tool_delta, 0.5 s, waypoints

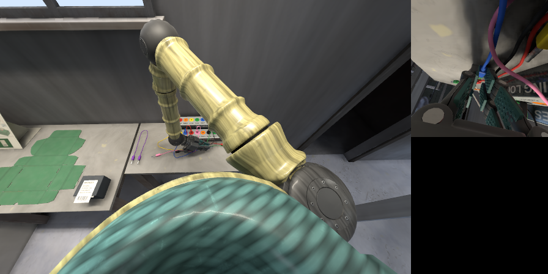R 4 797 489, 76 63 15, -18 -2 98, 13. Base. Head -30 54. Camera 835, 0 81 58, 100 0 0

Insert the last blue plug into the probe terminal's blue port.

R431452509503531524487 B500500500 E501500
